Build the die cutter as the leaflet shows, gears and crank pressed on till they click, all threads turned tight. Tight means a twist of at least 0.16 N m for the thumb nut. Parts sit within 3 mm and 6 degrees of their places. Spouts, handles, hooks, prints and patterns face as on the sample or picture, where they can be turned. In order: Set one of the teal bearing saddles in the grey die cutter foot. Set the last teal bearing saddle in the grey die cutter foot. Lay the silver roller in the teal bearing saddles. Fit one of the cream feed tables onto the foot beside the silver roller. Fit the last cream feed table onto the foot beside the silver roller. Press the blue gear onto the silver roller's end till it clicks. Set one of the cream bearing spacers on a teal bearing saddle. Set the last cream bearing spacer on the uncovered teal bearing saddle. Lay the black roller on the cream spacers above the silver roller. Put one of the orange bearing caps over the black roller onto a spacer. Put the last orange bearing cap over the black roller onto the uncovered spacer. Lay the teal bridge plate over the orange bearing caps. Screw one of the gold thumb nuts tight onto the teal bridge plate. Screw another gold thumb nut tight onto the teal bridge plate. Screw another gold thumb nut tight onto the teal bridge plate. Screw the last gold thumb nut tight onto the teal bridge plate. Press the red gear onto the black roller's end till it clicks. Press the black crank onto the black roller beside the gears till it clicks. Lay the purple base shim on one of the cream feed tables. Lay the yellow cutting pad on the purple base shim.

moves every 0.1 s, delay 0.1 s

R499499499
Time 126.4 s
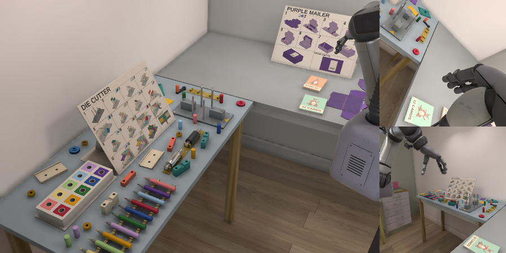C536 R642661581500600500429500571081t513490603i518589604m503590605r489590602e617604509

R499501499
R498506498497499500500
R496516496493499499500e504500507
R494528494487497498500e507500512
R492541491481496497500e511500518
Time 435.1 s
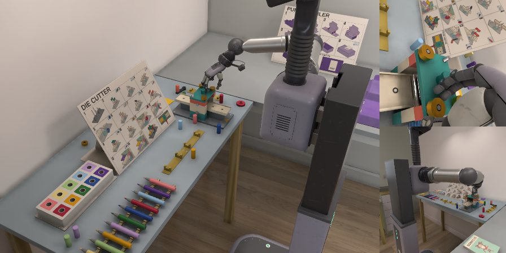C536 R523720622499600500403499475032t511517604i520561605m505561605r492534553e618668617

Rt501501500
hold
hold
R499500499
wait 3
R499500501500500499500
R499499502
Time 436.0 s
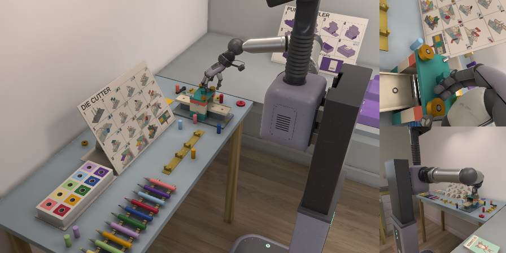C536 R523720622499600500403499475031t512517605i520561605m506561605r492534555e617668617

R499499502
hold
hold
hold
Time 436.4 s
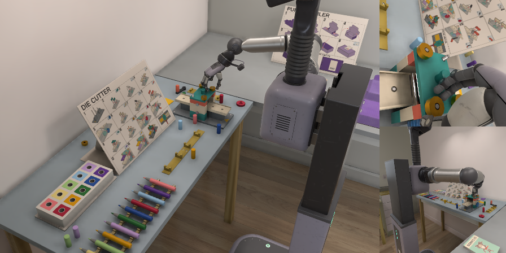C536 R523720623500600500403500475031t512517605i520561605m506561605r492534555e617667618

R501500499t500506500i500496501m500495500
R501500499500501500500
Rt500505500i500495500m500494500
R500499499500502500500t500501500i500493500m500494500
R500499498500503500500i500494500m500499500
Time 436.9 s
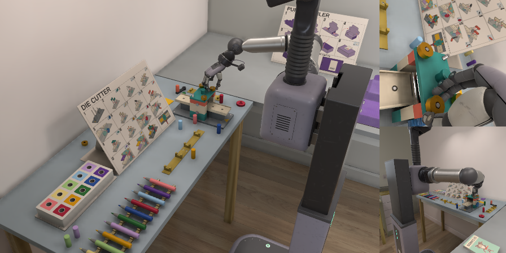C536 R523720623500600500403500476022t512522605i520556606m506556606r492534555e617667617

R500499499500506500500i500494500
R500500499500511500500t501512497i499495498m499493497r500500499
R500500499500517500500t502521493i498492496m499489495r500500497
R500499499500525500500t503522492i498491496m499488495
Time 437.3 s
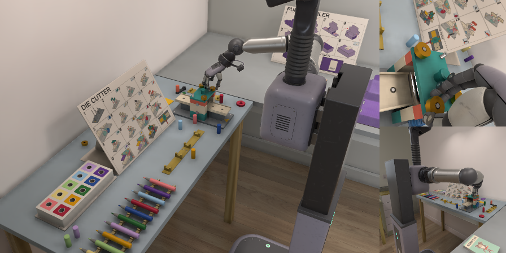C536 R523720623500600500401500484019t512523604i521553606m505555605r492534555e618668617

R499499499500531500500i498490497
R499499499500536500500t506522493i498489497m500488496r500500498
R499499498500538500500t508524491i498488496m500486495r500500498
R499499499500539500500t510528489i498488495m499485493r500500498
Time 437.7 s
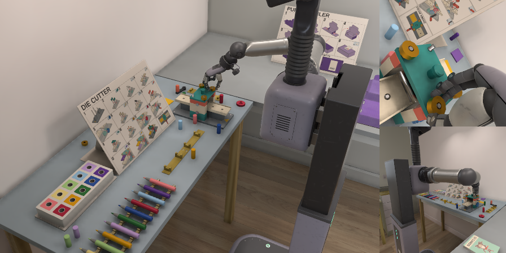C536 R523720623501600500402501518017t507524604i520552605m505555606r492534552e620668616

R498499500501538500500t510529488i497488495m499483492r500500498
R499499500501531500500m499482492r500500498
R499499501501523501500t513528488i497490496r500501498
R500499499500500500500
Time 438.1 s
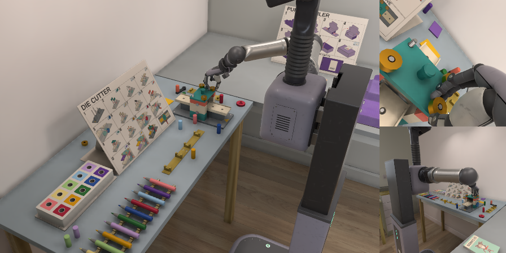C536 R523720622501600500416500555015t505525603i520549604m508555606r492534549e617668617

hold
Rt516529487m496482491r500501499
hold
Rt516529487
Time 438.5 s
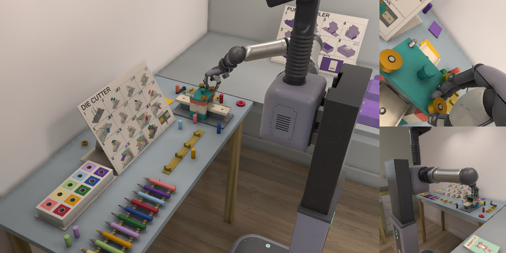C536 R523720622500600500414500552015t507525603i519549604m506555606r492536548e617668617

Rt514527489m499483492
R500500500500500500500t507514496i499496498m500491497
R500499500500498500500t498500500i501500500m501500500
R501499500500497500500t498499500i500502500m501502500
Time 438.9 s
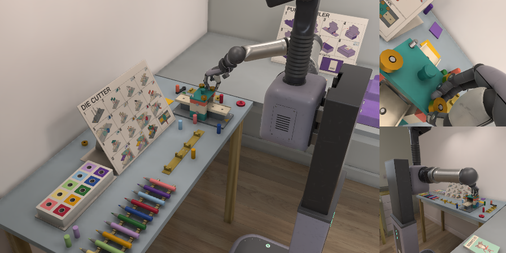C536 R522720622500600501414500551016t508524604i519550604m505556606r492536547e617668617

R501500501500496500500t499498500i500503500m500503500
R500500500500495500500t500497500i499504500m500503500
R500500500500495500500t502493500i500508501m500506500r500499502
R499499499500496500500t504494500i500509500m500503499r500499504
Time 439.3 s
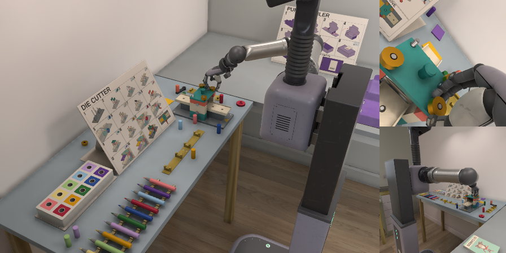C536 R523720622500600501412500547023t506521604i519554605m505559606r492536547e618668617

R499499499500497500500t505497500i500506500m500502499r500499505
Rr500499505
Rr500499504
R500500499t501500500
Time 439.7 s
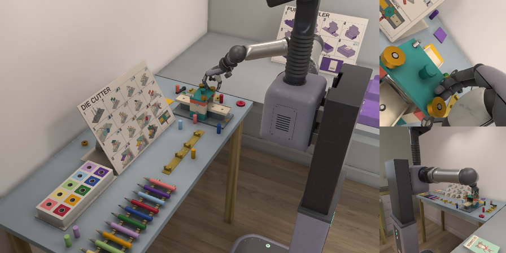C536 R523720622500600501410500544032t511517604i519561605m505561605r492534553e618668617

hold
Ri501500501
Rt501498501i501502501m500502501
Rt501495500i500506500m500507500
Rm500508500
Rm500508500
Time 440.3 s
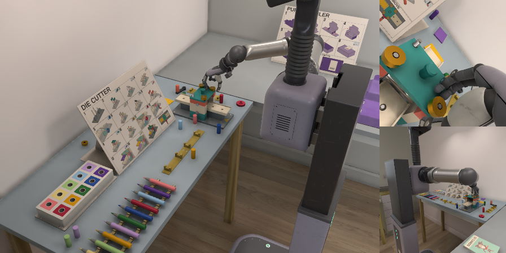C536 R523720622500600501410500544036t513515604i520564606m505563605r492534555e619668617

Ri500501500m500508501
Rm500508501
Rm500508501
hold
Rm500509500
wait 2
R498490500m500509501
R499481501500499500500t500501500m500505501
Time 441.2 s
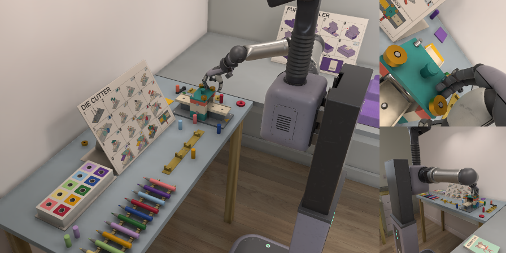C536 R523720622500600501410500544042t513512604i520567605m505566605r492534555e619668617

R503476508501493500500t500506500i500497500m500498500
R510478516503485502500t501513498i500494499m500489498r500500498
R517485526505475504500t500500501i500499500m500497500r500500501
R522490534506468506500m500500501r500500501
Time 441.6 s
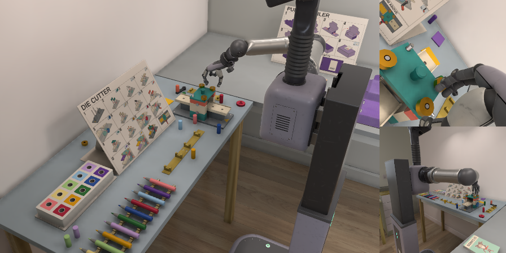C536 R524714624500600501407499538035t513518604i520564605m505566605r492534555e621668616

R524494538507464507500t499493501m500502501
R524495540507463508500
R524496540506462509500
R524496541505462509500
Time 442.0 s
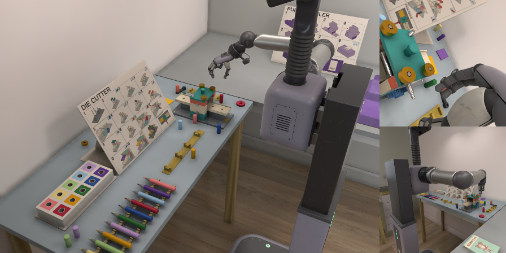C536 R531711637491599506400491501040t513513605i520565605m505566606r492534555e628671612

R524496540504462510500
R523496540503462510500
R522495537502465510500
R519495533501468509500
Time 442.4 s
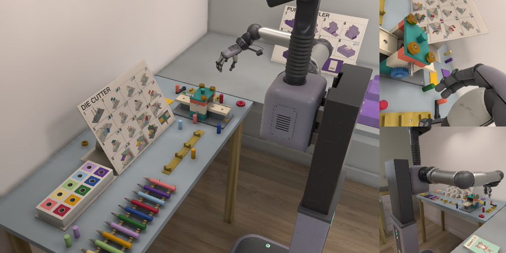C536 R539710650479598504411482459040t512513605i520565605m505566606r492534555e625671614

R515496526501476507500
R510497518501483505500
R505497510501490503500
R502498504
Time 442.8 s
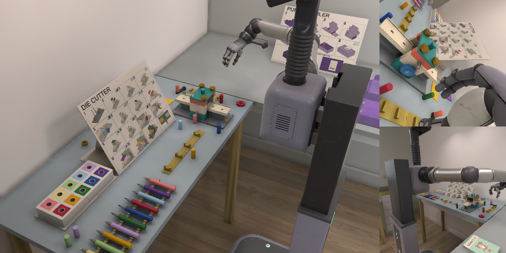C536 R545709660470595496430475433040t512513605i520565605m505566606r492534555e613666619

hold
hold
hold
hold
B506502501
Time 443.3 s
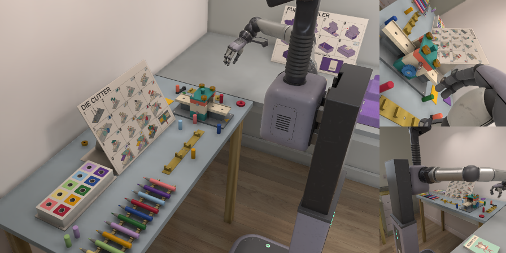C536 R545709661469595495433474430040t512513605i520565605m505566606r492534555e611665620

B515505503
B527509506
B538513508
B548516509
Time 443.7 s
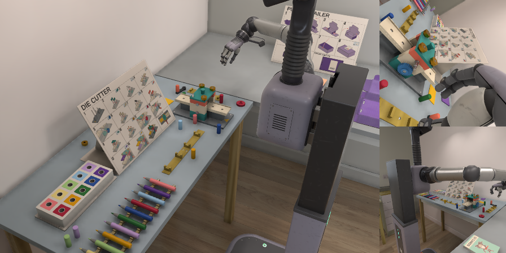C536 R542709661468595495433474430040t512513605i520565605m505566606r492534555e604665621

B556518511
R499500499 B561520512
B565522513
B566523513
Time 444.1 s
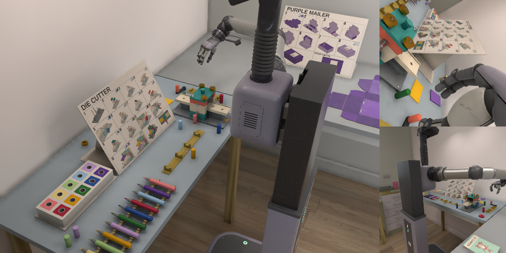C536 R511709664469595494436474428040t512513605i520565605m505566606r492534555e578665625

B566522514
B563521513
B558520512
B551518510
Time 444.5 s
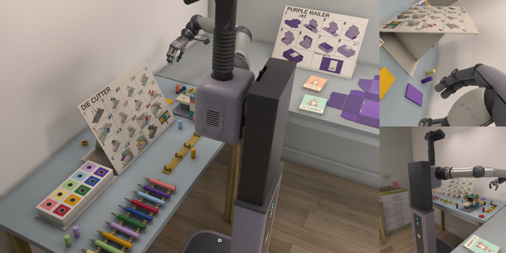C536 R477709665469595493438474425040t512513605i520565605m505566606r492534555e546665629

B543514509
B533511507
B522507504
B510504502
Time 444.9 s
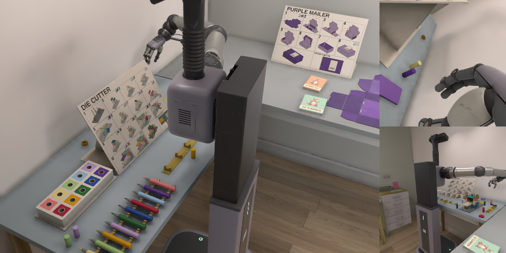C536 R454709665470595492440475424040t512513605i520565605m505566606r492534555e524665631

hold
hold
hold
hold
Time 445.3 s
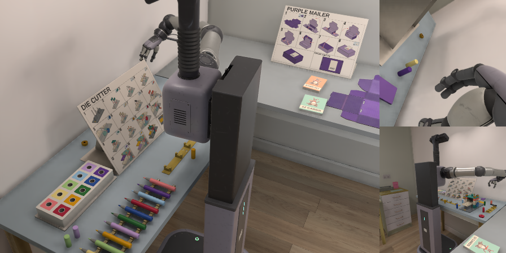C536 R451709665469595492441474424040t512513605i520565605m505566606r492534555e521665631

hold
hold
hold
hold
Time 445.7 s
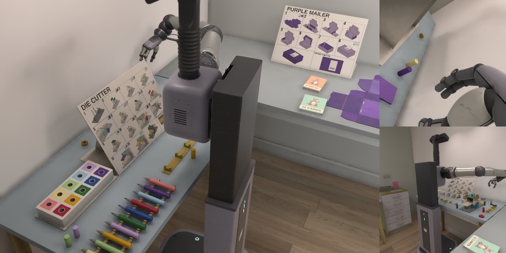C536 R451709665469595492441474424040t512513605i520565605m505566606r492534555e521665631

hold
Re498496500
hold
hold
hold
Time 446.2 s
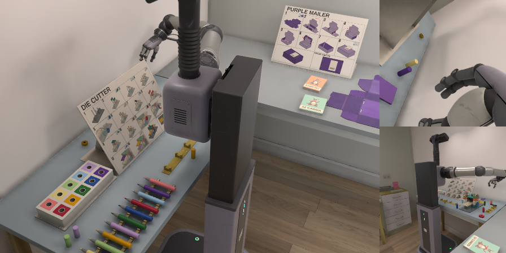C536 R451709665469595492441474424040t512513605i520565605m505566606r492534555e521664631

hold
hold
Re491475499
Re488469499
Re485463498
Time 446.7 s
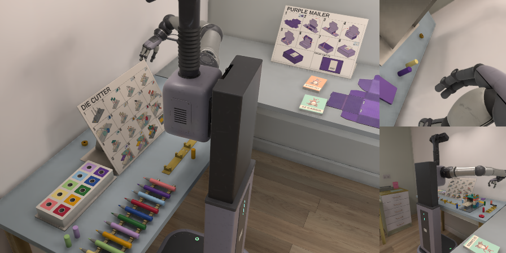C536 R451709665469595491441474424040t512513605i520565605m505566606r492534555e520664631

Re485463497
Re485466496
Re484473496
hold
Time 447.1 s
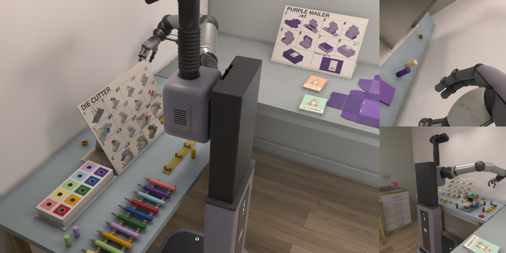C536 R450709665469595491441474423040t512513605i520565605m505566606r492534555e515653630

hold
hold
hold
hold
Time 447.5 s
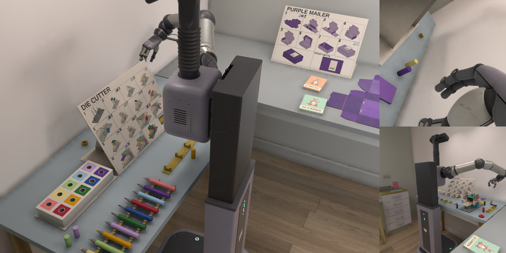C536 R451709665469595492441474424040t512513605i520565605m505566606r492534555e513649629

hold
R496502492500498501500
R490505485499496502500
R482509474499493503500
R475512466498490504500
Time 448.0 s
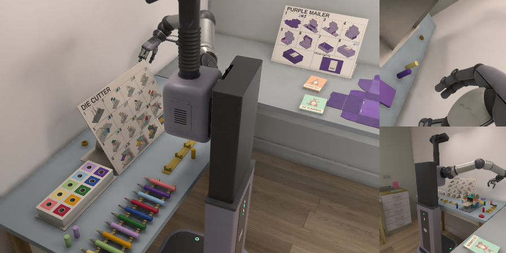C536 R449710663468594490443473422040t512513605i520565605m505566606r492534555e513649630

R470512457498489505500
R467511453498489505500
R466509450498491505500e487495499
R465508449498492504500
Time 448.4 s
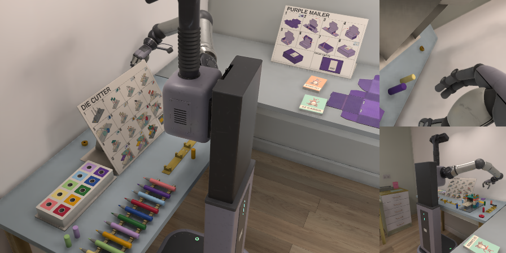C536 R439714649465592484454469417040t512513605i520565605m505566606r492534555e510649630

R465506448499494503500
R465505447499495502500
R465504447500496501500
R466504447
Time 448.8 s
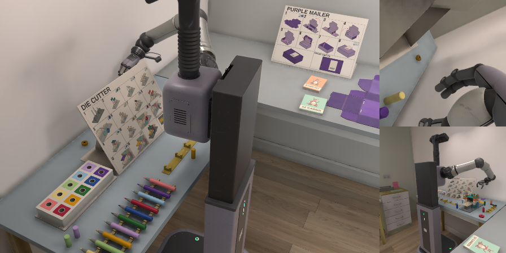C536 R428717632464591480462466414040t512513605i520565605m505566606r492534555e505647629

R466504447
R467504446501499499500
R468505446501500498500
R469506445502501497500
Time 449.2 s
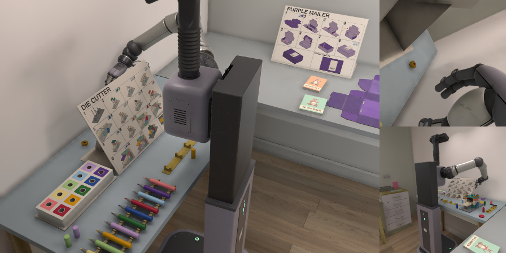C536 R416718614465591480463467413040t512513605i520565605m505566606r492534555e497644627

R470509445502502496500
R471511444503503495500e463492485
R472514444503504493500
R474516444504504492500
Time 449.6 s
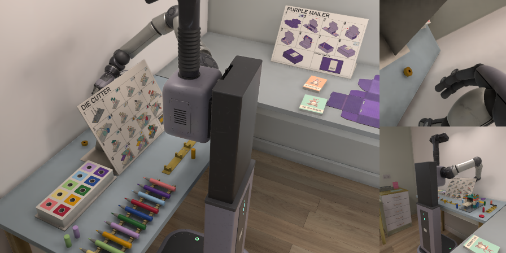C536 R406722596469594483459471413040t512513605i520565605m505566606r492534555e487642624

R476520445504504491500
R478523446505504490500
R482526450505504490500
R486526455505504490500
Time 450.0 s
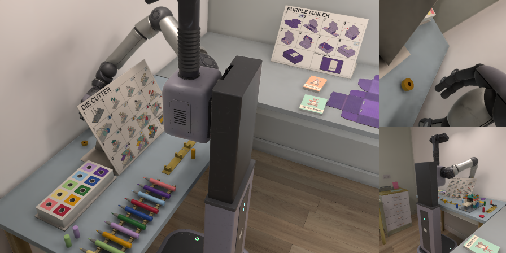C536 R399729578479597490453481414040t512513605i520565605m505566606r492534555e472641616

R490522465504503492500
R493516475503502494500
R496509485
hold
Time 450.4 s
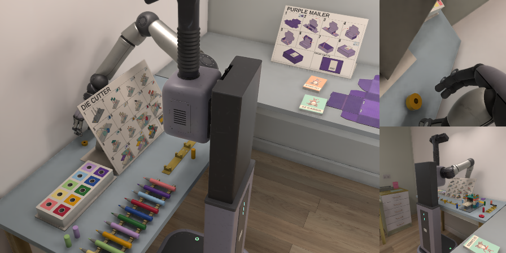C536 R395736567488599495448489415040t512513605i520565605m505566606r492534555e460642607

hold
R501499499500500500500
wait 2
R499502497501500497500t500503500i500499500m500498500
R498506495502500495500t501509499i500496500m500496499r500500499
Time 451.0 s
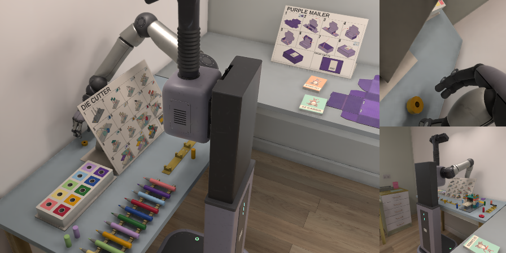C536 R395737566489599495448490415040t512513605i520565605m505566606r492534555e459643605

R498510492503500493500t500503500i500499500m500498500r499500500
R498514491504500492500t500509499i500496500m500496499r500500499
R499516493503500493500t500498500i500499500m500499500r500500501
R499518495503500495500
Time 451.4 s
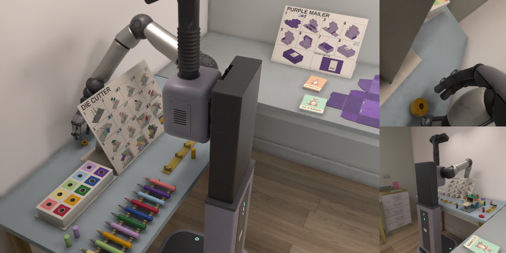C536 R395740565495600497448495415031t513519604i520563605m505563605r491534555e455642600

R500518497i500501500m500501500
R500516498
Rm500501500
R500504499
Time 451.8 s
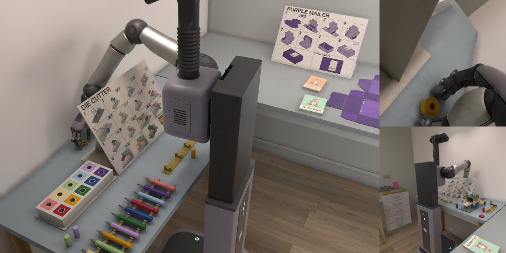C536 R395746564500600500448500415033t513517604i520562605m505562605r492534556e451646597

hold
R501500499t500504500i500496500m500496500
Ri500495500
Rt500504500i500495500m500496500
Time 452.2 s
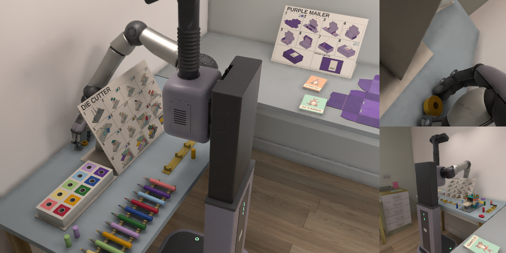C536 R394747563500600500448500415032t513517604i520562605m505562605r492534556e451647597

Rt500503500i500495500m500496500
Rt500503500i500495500m500496500
Rt500503500i500495500m500496500
Rt500499500i500499500m500496500
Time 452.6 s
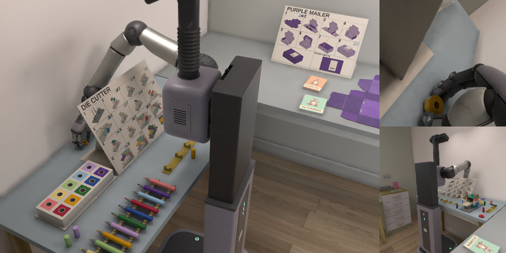C536 R395747563500600500448500415022t513521604i520555605m505556605r492534556e451647597

Rm500495500
Rt500505499i500497499m500499499r500500499
Rt501513497i499494498m500498498r500500498
Rt500512498m500499499r500500497
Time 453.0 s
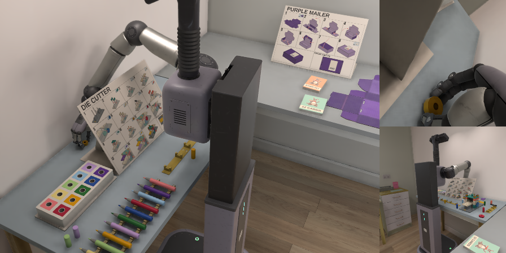C536 R395747563500600500448500415021t513520604i520554605m505553605r492534556e451647597

Rt501511498i499494499m500496499
Rt501511497i499493498m500495498r500500498
Rt501512497i499492498m500494498r500500498
Rm500494498r500500498
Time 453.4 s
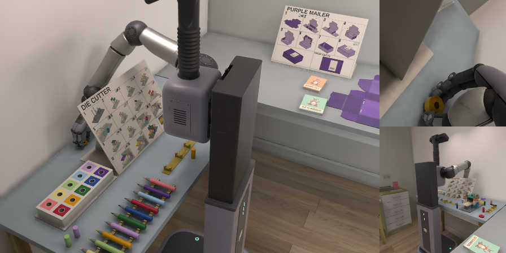C536 R395747563500600500448500415019t513523604i520553605m505555605r492534553e451647597

Rt501513497r500500498
Rm499494498r500500498
Rt501514496r500500498
Ri499492498m500493498r500501498
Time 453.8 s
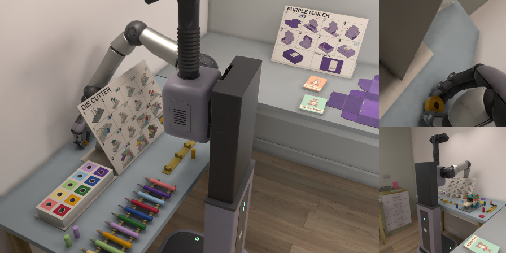C536 R395747563500600500448500415018t513523604i520553605m505554605r492534550e451647597

Rr500501498
R501499499t502515496
Rr500501499
Ri498492497m499493497
hold
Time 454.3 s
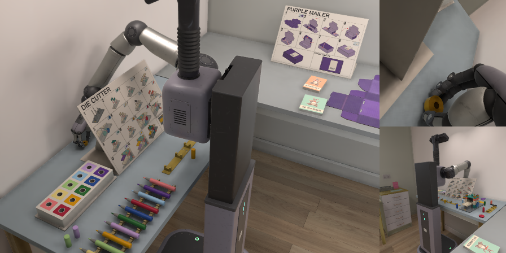C536 R395747563500600500448500415018t513523604i521553606m506554605r492535548e451647597

hold
R501492501499500501500t501516495i499491497m500493497r500501499
R502484505499500503500
R505477512499499505500t501517495e516484513
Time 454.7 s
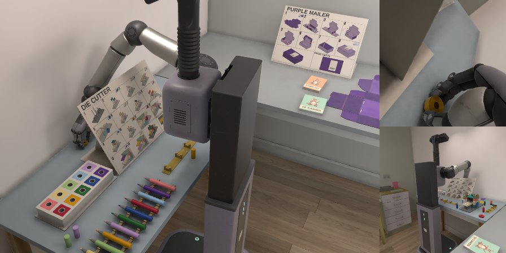C536 R395747564500600500448500415018t513523604i520553605m505554605r492536547e451647597

R509473520500497508500i498491497e522482519
R513470531500496510500
R516467540501494512500
R517467547501494513500
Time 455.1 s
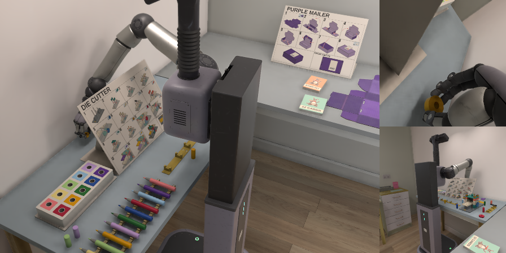C536 R397739569492600499450495414017t513523604i520552605m505554605r492536546e458641603

R519469551500494513500
R520473553499495511500
R523477554499495509500
R526482554499496506500e539498520
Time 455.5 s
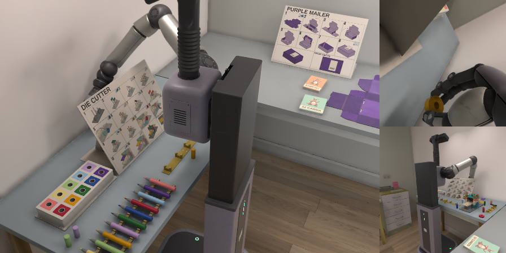C536 R402728586477597498457488411017t513523604i520552605m505554605r492536546e473638615

R529486554499496504500e535499516
R531488553
R533489553499498501500
R534488551
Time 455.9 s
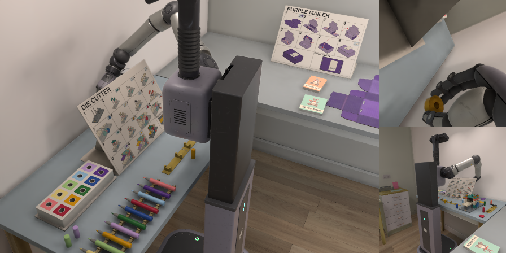C536 R411723605471596495462484409017t513523604i520552605m505554605r492536546e486637621

R535486550499499499500
R535482549499500497500
R534478547
R530474542499502497500e518493499
